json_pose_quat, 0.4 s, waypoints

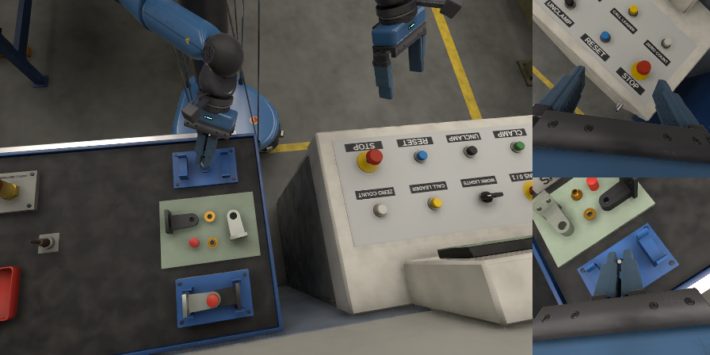R 485 -190 62, 52 -43 -74, -64 -77 0, 9. L 511 244 194, 61 22 -76, 34 -94 0, 94. Base. Camera 721 -206 676, -23 20 -95, 39 92 10
{"right": {"position": [0.485, -0.190, 0.062], "rotation": [0.123, 0.878, -0.316, 0.339], "gripper": 0.009}, "left": {"position": [0.511, 0.244, 0.194], "rotation": [0.060, -0.925, -0.162, -0.338], "gripper": 0.094}, "base": [0.000, 0.000, 0.000]}

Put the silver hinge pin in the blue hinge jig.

{"right": {"position": [0.485, -0.190, 0.059], "rotation": [0.123, 0.877, -0.317, 0.338], "gripper": 0.000}, "left": {"position": [0.511, 0.244, 0.193]}}
